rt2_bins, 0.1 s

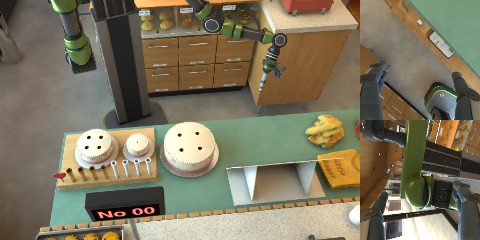R 222 -192 1632, -91 28 -32, 37 18 -91, 126, tips 0 -75 146, 12 74 147, -12 74 147. L 509 667 928, 14 11 -98, 40 -91 -4, 126, tips 0 75 145, 12 -74 147, -12 -74 147. Base. Camera 1521 -235 2169, -59 22 -78, 36 93 -1

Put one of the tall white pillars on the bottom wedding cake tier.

0 140 124 132 140 153 134 0 128 128 128 128 128 128 128 128 128 128 128 128 128 128 128 0 128 128 128 128 128 128 128 128 128 128 128 128
